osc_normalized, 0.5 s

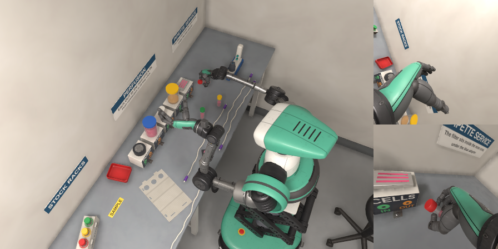R 661 -443 54, 24 17 -96, 78 -62 8, 12, tips 17 25 106, 18 61 107, 6 44 65, -10 42 58, -21 41 53. L 536 117 558, 76 -62 18, -64 -71 28, 96, tips 15 12 123, 21 -106 124, 4 -106 125, -13 -107 122, -28 -104 102. Base. Camera 97 776 1594, 27 -48 -83, -89 -46 -3

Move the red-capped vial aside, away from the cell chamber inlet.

[0.008, -0.031, 0.085, 0.392, -0.389, -0.131, 0.81, 0.000, 0.000, 0.000, 0.000, 0.000, 0.000, 0.000, 0.000, 0.000, 0.000, 0.000, 0.000, 0.000, 0.000, 0.000, 0.000, 0.000, 0.000, 0.000, 0.000, 0.000, -1.00, 0.000, 0.000, 0.000, 0.000, 0.000, 0.000, 0.000, 0.000, 0.000, 0.000, 0.000, 0.000, 0.000, 0.000, 0.000, 0.000, 0.000, 0.000]
